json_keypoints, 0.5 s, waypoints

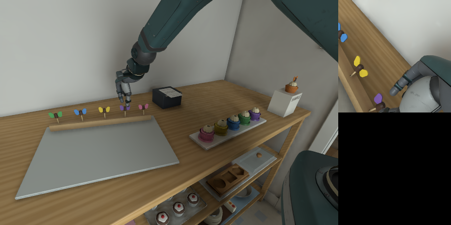R 685 -228 919, 0 0 -100, 93 -36 0, 15, tips 15 26 125, 15 68 126, 6 43 74. Base. Camera 268 265 1213, 36 -81 -47, -90 -44 7
{"arm": {"points": [684.9, -228.0, 1039.0, 668.7, -221.7, 919.0, 701.0, -234.4, 919.0], "thumb": [14.6, 25.8, 124.6], "index": [15.0, 67.6, 125.6], "middle": [6.4, 43.4, 73.9]}, "base": [0.0, 0.0, 0.000]}

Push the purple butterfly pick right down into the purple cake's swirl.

{"arm": {"points": [685.1, -227.9, 1014.1, 668.4, -221.6, 894.1, 701.6, -234.6, 894.1], "thumb": [14.6, 25.0, 124.7], "index": [14.8, 68.2, 125.6], "middle": [6.6, 43.5, 73.1]}, "base": [0.1, 0.0, 0.000]}
